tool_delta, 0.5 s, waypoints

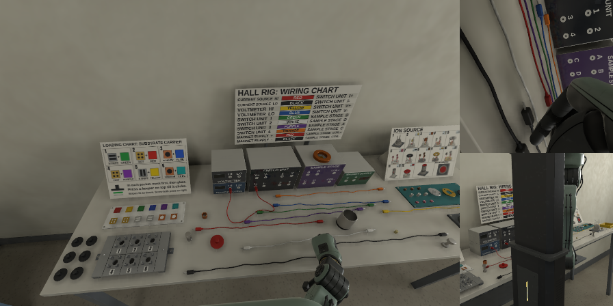R 407 815 294, 63 77 9, -10 -3 99, 10, tips 19 35 149, 21 76 150, 8 52 89, -13 49 79. Base. Head 86 42. Camera 841, 0 67 74, 100 0 0

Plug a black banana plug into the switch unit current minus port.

R507500508499500499499t501502500i500500500m500500500 B500500500
